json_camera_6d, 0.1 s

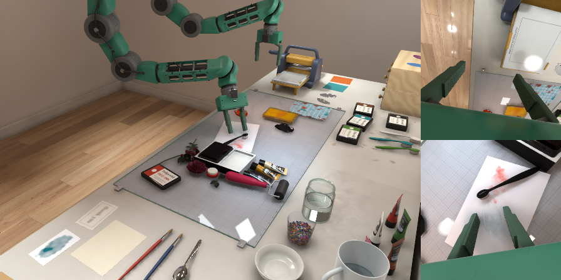R 103 -32 1308, 21 98 -5, -92 18 -35, 49. L 273 -381 1680, -1 88 48, 81 29 -51, 104. Base. Camera 624, 2 -87 -49
{"right": {"position": [0.103, -0.032, 1.308], "rotation": [0.329, -0.122, -0.936, -0.921, 0.176, -0.347], "gripper": 0.049}, "left": {"position": [0.273, -0.381, 1.680], "rotation": [0.588, -0.381, 0.714, 0.809, 0.293, -0.510], "gripper": 0.104}, "base": [0.000, 0.000, 0.000]}

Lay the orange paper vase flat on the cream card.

{"right": {"position": [0.104, -0.035, 1.306], "rotation": [0.329, -0.122, -0.936, -0.921, 0.176, -0.347], "gripper": 0.049}, "left": {"position": [0.273, -0.381, 1.680], "rotation": [0.588, -0.381, 0.714, 0.809, 0.293, -0.510], "gripper": 0.104}, "base": [0.000, 0.000, 0.000]}
